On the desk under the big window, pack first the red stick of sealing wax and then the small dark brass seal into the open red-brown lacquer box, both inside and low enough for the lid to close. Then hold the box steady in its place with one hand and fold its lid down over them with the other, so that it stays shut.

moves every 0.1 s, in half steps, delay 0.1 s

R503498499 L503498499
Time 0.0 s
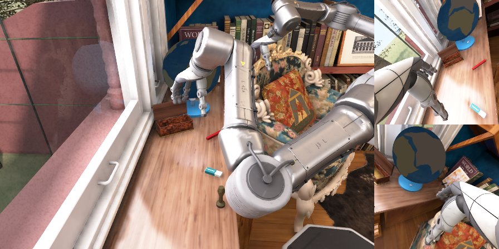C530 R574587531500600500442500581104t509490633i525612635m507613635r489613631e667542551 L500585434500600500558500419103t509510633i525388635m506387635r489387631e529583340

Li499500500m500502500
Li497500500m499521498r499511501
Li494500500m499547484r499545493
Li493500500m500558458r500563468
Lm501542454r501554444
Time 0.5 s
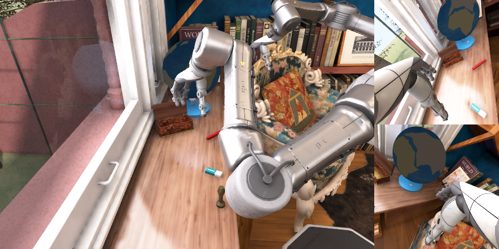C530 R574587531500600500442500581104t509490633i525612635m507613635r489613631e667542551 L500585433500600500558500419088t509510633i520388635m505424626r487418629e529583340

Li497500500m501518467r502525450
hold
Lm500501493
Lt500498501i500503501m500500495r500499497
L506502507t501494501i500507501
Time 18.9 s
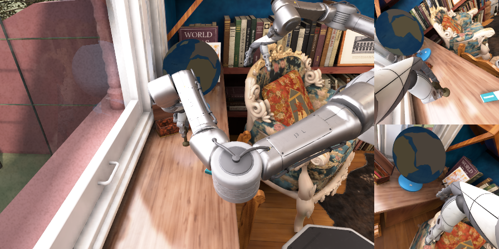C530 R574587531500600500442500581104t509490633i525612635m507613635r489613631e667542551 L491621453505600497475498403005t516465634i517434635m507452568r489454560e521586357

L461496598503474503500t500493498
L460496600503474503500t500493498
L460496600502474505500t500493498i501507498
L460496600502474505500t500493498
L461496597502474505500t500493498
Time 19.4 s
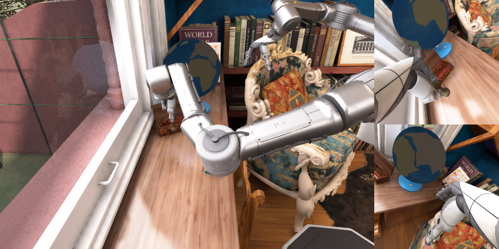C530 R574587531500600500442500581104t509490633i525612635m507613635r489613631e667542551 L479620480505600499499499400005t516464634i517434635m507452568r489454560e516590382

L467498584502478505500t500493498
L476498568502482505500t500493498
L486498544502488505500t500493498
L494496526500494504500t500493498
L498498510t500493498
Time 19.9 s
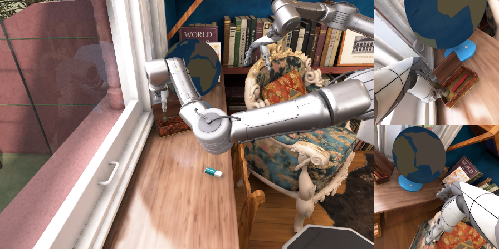C530 R574587531500600500442500581104t509490633i525612635m507613635r489613631e667542551 L470620500503600500517500401005t516464634i517434635m507452568r489454560e515590402

Lt500493498
Lt500493498
L504496500t500493498
Lt499493498
Lt499493498
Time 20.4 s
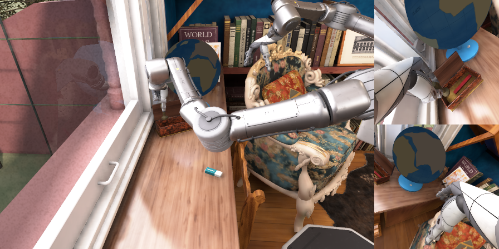C530 R574587531500600500442500581104t509490633i525612635m507613635r489613631e667542551 L469620501502600500518500402005t516464634i517434635m507452568r489454560e516590404

L504506500501498503500t499493498
L504524502501498509500t499493498
L506538502499500513500t499493498
L506542500496500514500t499493498
L508544501496500514500t499493498
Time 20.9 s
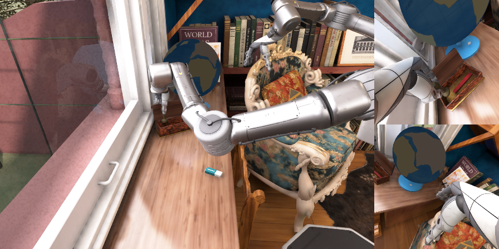C530 R574587531500600500442500581104t509490633i525612635m507613635r489613631e667542551 L469626502495600500519500402005t516464634i517434635m507452568r489454560e517594402

L507544503498500514500t499493498
L507538503498500514500t499493498
L508530501497500516500t499493498
L512518503497500518500t499493498
L516510504496500520500t499493498
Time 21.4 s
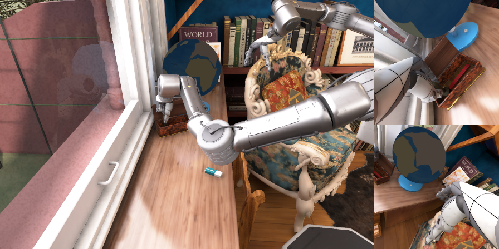C530 R574587531500600500442500581104t509490633i525612635m507613635r489613631e667542551 L470636502483598497519500402005t516464634i517434635m507452568r489454560e519600401

L518502508497500523500t499493498
L520504509496500524500t499493498
L518504508496500524500t499493498
L517506507496500524500t499494498
L517506505494500524500t499494498
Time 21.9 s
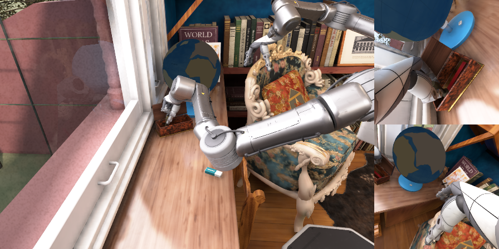C530 R575587531500600500442500581104t509490633i525612635m507613635r489613631e667542551 L473638504463593494519501402005t516464634i517434635m507452568r489454560e521604400

L517508505494500524500t499494498
L516508504495500522500t499494498
L512508503497500516500t499494498
L508504501498500510500t499497499i500503499
Lt500500501i500500501
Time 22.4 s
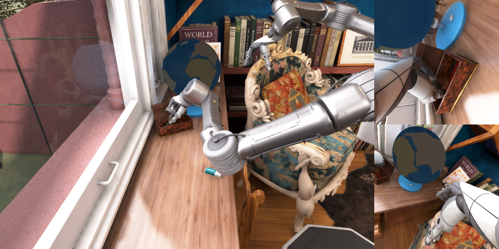C530 R574587531500600500442500581104t509490633i525612635m507613635r489613631e667542551 L476639506445583490519500402005t516464633i517434635m507452568r489454560e523609401

Lt500501500i500499500
hold
Lt500501499i500499499
hold
hold
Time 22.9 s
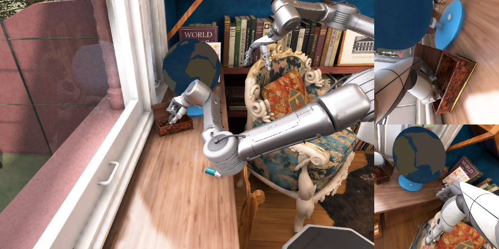C530 R574587531500600500442500581104t509490633i525612635m507613635r489613631e667542551 L476640506444582489519500402008t516466633i517432635m507452568r489454560e523609401

Lm500500502r500501503
Lt500501501i500499501m500503504r500502506
Lt500502501i500498501m500501507r500503507
Ri498500500m499491500r500498500 Lm500500505r500502507
Ri496500500m498468493r499474500 Lm500500503
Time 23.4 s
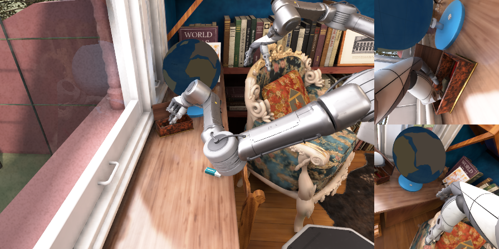C530 R574587531500600500442500581104t509490633i525612635m507612635r489613631e667542551 L476640506444582489519500402009t516468634i517430636m507454573r489456567e523609401

Ri493500500m499444471r499442481 Lm500500502r500500503
Ri494500499m501449453r500437454 Lm500500502
Rm502470455r501461446 Lm500500502r500500501
Ri498502499r502487464 Lm500500502
Rm500497490r501498486 Lm500500502
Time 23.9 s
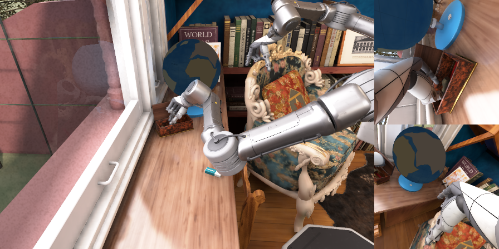C530 R574587531500600500442500581073t509490633i517609635m506550590r488544589e667542551 L476640506444582489519500402010t516468634i517430636m507453576r489457571e523609401

Rm500499497r501500493 Lm499500502
R501502498499500502500t501504501i500499500 L503494499m499500502
R489514489497502507500i500499500 L503484499502500501500m500499502
R476530479495504513500t500513503i500490502m500500498r500500497 L503470499503500499500
R460544470490506518500t500501500i500504499m501500500r500500499 L502460496504500495500
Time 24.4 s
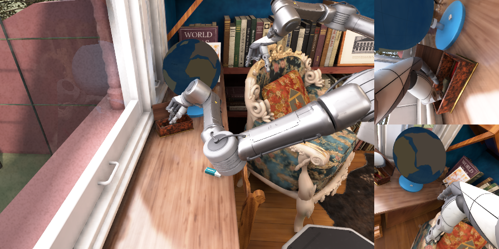C530 R573588530498600499442500582067t509493634i516605636m506547581r490543572e666543551 L476638506444582490519501402010t516468634i517430636m507454579r489457571e523609401

R450554464489506521500t500501500i500504499 L500454494506500496500
R445560460488506523500t499512501i500494501m500500498r500500499 L500452494506502496500
R445562461487508525500t501528501i501474502m500500496r500500497 L502450494504502495500
R444562463487508525500t500497499i500503499m499500500r500500501 L502448496507502494500
R440560466487508525500t498497499i500503499m500500501r500500501 L501450498508502492500t499503500i499498500
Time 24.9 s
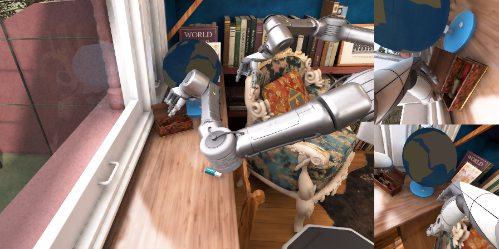C530 R557605519477597488448498585037t512514637i517588639m507547577r490543569e656559548 L476626505447585495518505402010t516468634i517430636m507453580r489457571e520603399

R436560471487508525500t497482498i499518497m500500503r500500503e464574476 L497452503510502491500t499506500i499495500
R433560474487508525500t499491498e464574472 L492458508511502489500t499509500i500492500
R431558477488508523500e462568467 L490468513514502488500t499508500i500491500
R428554480488506523500e462566462 L489478517514502488500
R426552486490506524500 L487490521514502487500
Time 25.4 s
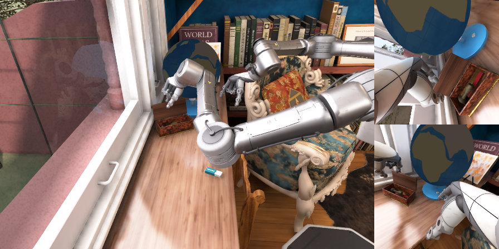C530 R539619512459589480454499589063t510497634i516606636m507547580r490543572e649574542 L474616507455589504517513402022t514476634i517422636m507453580r489457571e518599399

R424552490491508522500 L487496525516504487500
R424552490491508522500e455536453 L485500526516504487500t500501500
R425552492491506520500e455522453 L484504523516502487500
R430548501492506518500e454516450 L488504519513502490500
R437542510494506515500e454508450 L493502517511502494500
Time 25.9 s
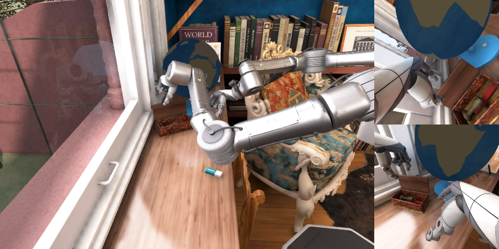C530 R515635508441577474459500591065t510496634i516606636m507547580r490543572e636586528 L469616514468593519516525405027t514479634i516419636m507453580r489457571e519600403

R449536522495504511500e460506455 L497500512509502495500
R460528533e470510459 L498500506
R470522535e474508463 L500496504503500499500
R482516527
R493506517
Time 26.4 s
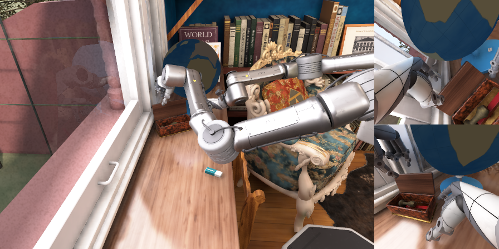C530 R503644514436572473461501592065t510496634i516606636m507547580r490543572e629587520 L468617517471593524516529406027t514479634i516419636m507453580r489457571e519601404

R500498506
hold
hold
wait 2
R505496498
R507496499
